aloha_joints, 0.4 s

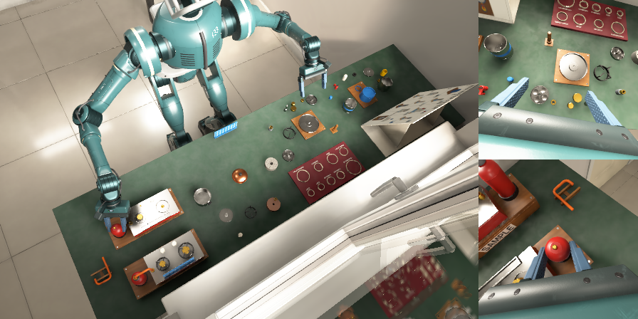R joints 26 62 -16 78 -134 65 30, 537 -592 60, 51 -28 -81, -50 -87 -1, 43. L joints -16 56 31 124 -119 83 9, 407 429 124, 57 -5 -82, -8 -100 0, 110. Torso joints 316. Base. Camera 915 -411 1299, -29 28 -92, 52 85 9
[-0.273, 0.973, 0.538, 2.169, -2.069, 1.440, 0.161, 1.00, 0.458, 1.081, -0.282, 1.368, -2.335, 1.132, 0.523, 0.39, 0.316, 0.000, 0.000, 0.000]

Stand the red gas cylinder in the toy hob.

[-0.273, 0.973, 0.538, 2.169, -2.069, 1.440, 0.161, 1.00, 0.452, 1.081, -0.282, 1.370, -2.339, 1.125, 0.527, 0.53, 0.316, 0.000, 0.000, 0.000]
